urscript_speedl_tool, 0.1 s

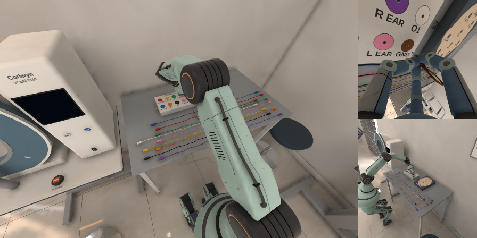R 75 539 631, 58 77 26, 73 -63 27, 1, tips 0 -3 143, 10 3 146, -12 3 146. Base. Head -22 52. Camera 629, 0 79 62, 100 0 0

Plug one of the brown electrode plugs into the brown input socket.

speedl(in_tool([0.016, -0.022, 0.007, 0.00, 0.00, 0.00]), a=5)
rq_move(254)
set_thumb([0.000, 0.000, 0.000])
set_index([0.000, 0.000, 0.000])
set_middle([0.000, 0.000, 0.000])
set_base([0.000, 0.000, 0.00])
set_head([0.00, 0.00])
